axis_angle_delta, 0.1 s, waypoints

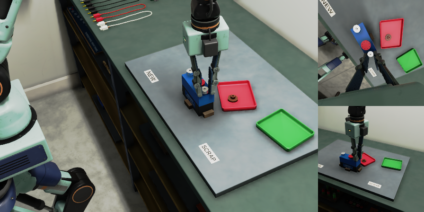R 509 -150 112, 1 0 -100, 95 -31 1, 20. Base. Camera 78 -808 761, 31 68 -67, 88 -47 -7

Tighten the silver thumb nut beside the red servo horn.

position: 0.0 0.0 0.0; rotation: 0.01 0.04 -1.00 2.7; gripper: 1.0
base: 0.0 0.0 0.0
